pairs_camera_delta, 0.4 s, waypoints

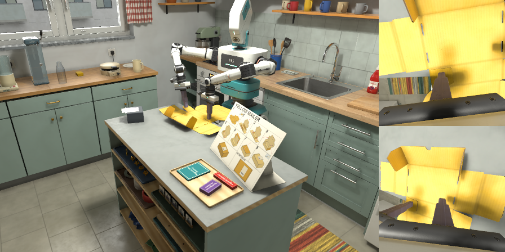R -24 -143 2018, 18 96 21, -62 -6 78, 0. L 137 -59 1967, 0 90 43, -64 -33 70, 0. Base. Camera 808, 0 -90 -43

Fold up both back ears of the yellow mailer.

R: position x=-20 y=-39 z=+92 rotation rx=+9.2 ry=-2.7 rz=+6.2 | L: position x=+0 y=+1 z=+0 rotation rx=-0.1 ry=+0.0 rz=+0.0 | base forward=+0 left=+0 turn_left=+0.0
